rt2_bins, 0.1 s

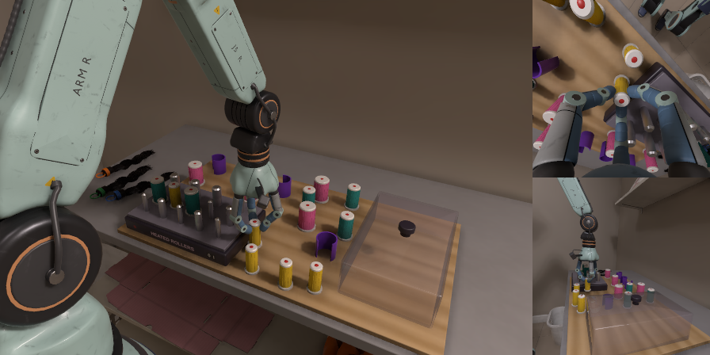R 356 -120 90, 0 0 -100, -2 100 0, 19, tips 0 -17 146, 16 9 146, -15 9 146. Base. Camera -235 -344 578, 81 27 -51, 32 -95 0

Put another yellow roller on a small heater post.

0 129 131 146 128 128 128 247 128 128 128 128 127 128 128 128 128 128 128 128
